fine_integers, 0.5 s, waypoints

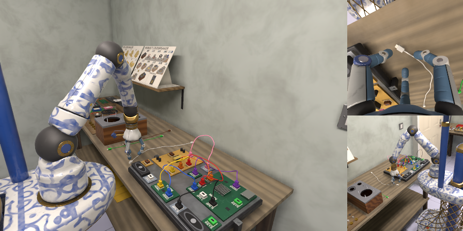R 407 226 49, 0 1 -100, 77 64 1, 51, tips 0 -39 146, 26 15 146, -27 16 146. Base. Camera 17 -637 588, 57 75 -33, 80 -60 2
40695,22581,4857,-13406,-28392,-134,5091,0,-3919,14643,2578,1496,14647,-2708,1581,14632,0,0,0

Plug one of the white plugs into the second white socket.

40776,23258,2206,-14626,-27695,116,3766,0,-3928,14640,1660,955,14853,-1788,1036,14836,3,-37,1
